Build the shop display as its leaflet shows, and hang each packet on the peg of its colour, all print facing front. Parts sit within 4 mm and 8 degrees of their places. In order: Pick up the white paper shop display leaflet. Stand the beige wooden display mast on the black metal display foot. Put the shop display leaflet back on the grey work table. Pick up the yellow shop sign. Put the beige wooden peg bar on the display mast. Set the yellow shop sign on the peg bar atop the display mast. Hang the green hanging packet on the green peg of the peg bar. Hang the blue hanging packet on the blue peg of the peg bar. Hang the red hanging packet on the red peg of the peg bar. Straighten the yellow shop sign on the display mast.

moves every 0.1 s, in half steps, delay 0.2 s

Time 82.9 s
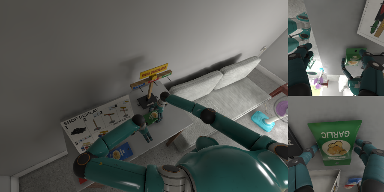C554 R541735372480597484554498416092t500446646i512555646m488555647e610661336 L520714329524597511452502588122t500570645i512432646m488431646e456644269

Rt500504501i500494501m500495501
Rt500511501i500491501m500491501
Rt500513501
Rt500514500i500487500m500488500
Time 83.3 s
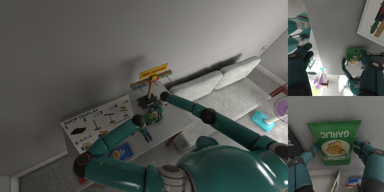C554 R541735372480597484554498416092t500444646i512553646m488554647e610661336 L520714329524597511452502588122t500570645i512432646m488431646e456644269

Rt500514500m500487500
hold
R500494502
R498486502
R498470500
R500456500
